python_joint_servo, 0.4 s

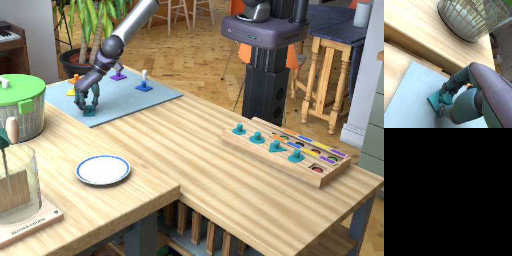R joints 32 83 37 54 -71 21 34, 756 -169 35, -1 0 -100, 99 -17 0, 12, tips 15 30 125, 24 56 126, 7 57 126, -10 40 66, -22 39 60. Torso joints 845. Base. Camera 1577 1158 751, -64 -62 -46, -71 70 4
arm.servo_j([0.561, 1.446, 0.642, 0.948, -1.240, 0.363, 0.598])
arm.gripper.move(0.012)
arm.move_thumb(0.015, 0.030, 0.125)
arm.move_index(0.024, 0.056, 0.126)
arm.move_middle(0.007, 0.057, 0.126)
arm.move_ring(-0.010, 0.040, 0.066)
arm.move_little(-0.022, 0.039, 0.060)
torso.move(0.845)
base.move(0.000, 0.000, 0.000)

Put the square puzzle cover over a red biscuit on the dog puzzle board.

arm.servo_j([0.567, 1.420, 0.646, 0.970, -1.234, 0.372, 0.600])
arm.gripper.move(0.000)
arm.move_thumb(0.016, 0.041, 0.122)
arm.move_index(0.023, 0.054, 0.124)
arm.move_middle(0.006, 0.054, 0.123)
arm.move_ring(-0.010, 0.040, 0.062)
arm.move_little(-0.020, 0.039, 0.056)
